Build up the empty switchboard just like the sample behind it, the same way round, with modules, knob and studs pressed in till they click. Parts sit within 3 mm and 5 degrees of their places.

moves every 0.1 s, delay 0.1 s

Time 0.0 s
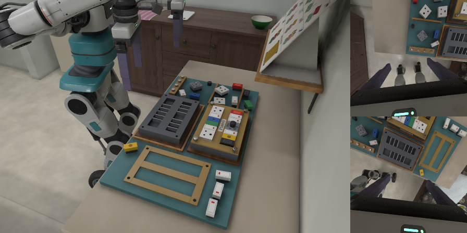C540 R466601417500600500488500401128e396557402 L502612515500600499488499401128e488557588

hold
B500500498
B500500493
B500500485
B500500477
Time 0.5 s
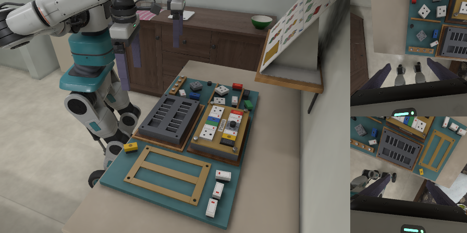C540 R464601416500600500486500401128e395557402 L502612513500600499487499401128e489557587

B500500470
R499500499 L500500499 B500500463
B500500457
B500500451
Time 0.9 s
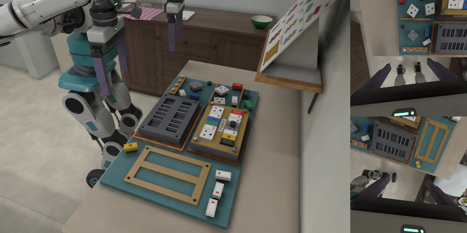C540 R451601409500600500476500403128e383557402 L499612502500600499477499403128e493557578

B500500445
R499500500 B500500439
L499500499 B500500434
B500500431
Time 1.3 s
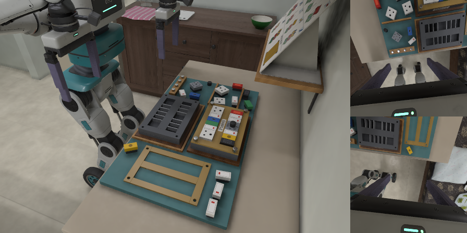C540 R427601401500600500460500409128e360558406 L491612484500600500460500408128e498557561

B500500427
B500500424
B500500422
B500500420
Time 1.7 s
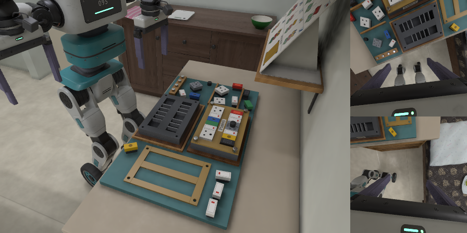C540 R394601397500600500440500420128e331558417 L475612463500600500440500420128e500557537

B500500419
B500500419
B500500420
B500500421
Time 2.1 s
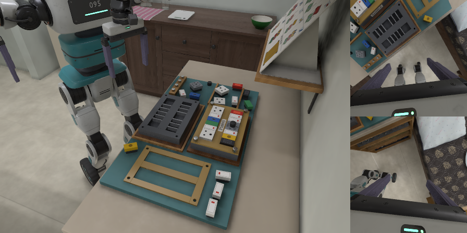C540 R359601401500600500422500438128e302558437 L454612445500600500422500438128e497557510

B500500423
B500500425
B500500428
B500500432
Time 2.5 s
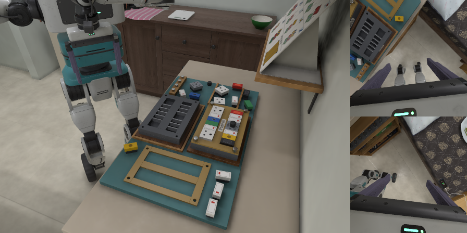C540 R327601414500600500409500458128e281558462 L430612434500600500409500458128e487557486

B500500437
B500500442
B500500447
L501500500 B500500453
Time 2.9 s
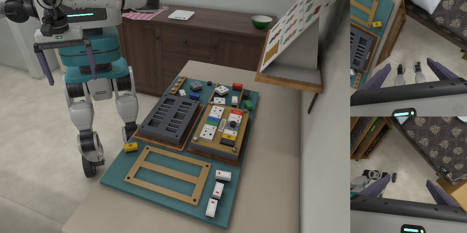C540 R305601429500600500403500477128e268558486 L410612429500600500403500476128e475557469

B500500459
R501500500 B500500466
B500500473
B500500480
